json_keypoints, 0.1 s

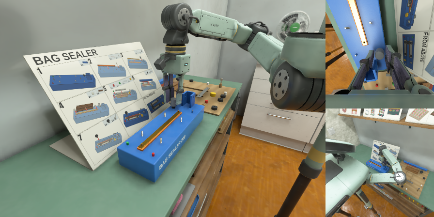R 561 -17 99, -1 1 -100, 98 -19 -1, 29. Base. Camera 323 460 323, 46 -77 -45, -86 -51 0
{"arm": {"points": [561.7, -18.3, 218.8, 537.2, -12.4, 99.0, 584.9, -21.8, 98.6]}, "base": [0.0, 0.0, 0.000]}

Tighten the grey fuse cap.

{"arm": {"points": [562.4, -17.6, 218.7, 538.0, -24.3, 98.9, 584.4, -9.5, 98.5]}}
